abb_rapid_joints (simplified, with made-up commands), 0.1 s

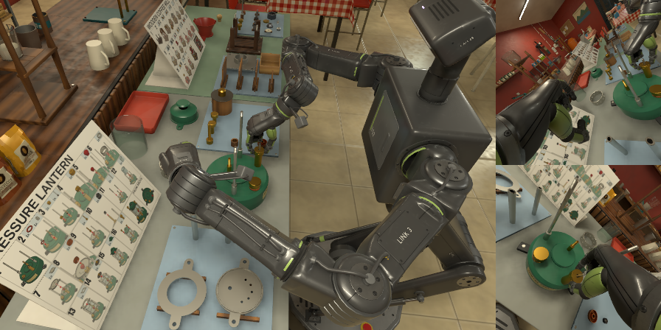R joints 85 32 -82 128 53 -93 83, 409 -44 129, -1 0 -100, 98 17 -1, 14, tips 16 26 124, 15 66 125, 7 44 65, -10 42 58, -22 41 53. L joints 91 53 -78 80 129 -59 -47, 563 191 245, 14 -35 -93, -37 85 -37, 28, tips 16 -17 107, 16 -76 108, 6 -44 74, -10 -40 66, -21 -39 59. Torso joints 345. Base. Camera 408 705 808, 3 -71 -71, -99 -9 5
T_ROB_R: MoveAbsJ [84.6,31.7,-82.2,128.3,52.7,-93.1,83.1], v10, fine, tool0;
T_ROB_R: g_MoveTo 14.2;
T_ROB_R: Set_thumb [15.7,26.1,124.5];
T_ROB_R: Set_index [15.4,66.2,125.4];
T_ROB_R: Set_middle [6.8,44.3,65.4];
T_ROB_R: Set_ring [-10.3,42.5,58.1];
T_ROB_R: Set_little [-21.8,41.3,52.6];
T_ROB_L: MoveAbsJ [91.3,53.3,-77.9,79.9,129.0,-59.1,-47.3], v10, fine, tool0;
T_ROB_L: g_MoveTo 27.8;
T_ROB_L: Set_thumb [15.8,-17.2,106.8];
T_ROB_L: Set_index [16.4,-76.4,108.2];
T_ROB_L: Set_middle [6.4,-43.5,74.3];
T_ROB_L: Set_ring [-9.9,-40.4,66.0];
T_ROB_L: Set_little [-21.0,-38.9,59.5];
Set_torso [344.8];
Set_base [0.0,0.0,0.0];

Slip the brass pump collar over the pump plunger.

T_ROB_R: MoveAbsJ [84.5,31.8,-82.3,128.3,52.6,-93.0,83.1], v10, fine, tool0;
T_ROB_R: g_MoveTo 20.9;
T_ROB_R: Set_thumb [14.2,21.0,124.5];
T_ROB_R: Set_index [16.3,71.4,125.3];
T_ROB_R: Set_middle [6.8,44.3,67.8];
T_ROB_R: Set_ring [-10.3,41.5,60.7];
T_ROB_R: Set_little [-21.8,41.3,54.1];
T_ROB_L: g_MoveTo 27.9;
T_ROB_L: Set_thumb [15.7,-17.1,106.7];
T_ROB_L: Set_middle [6.5,-43.7,73.8];
T_ROB_L: Set_little [-21.6,-38.8,59.5];
Set_base [0.0,-0.1,0.0];
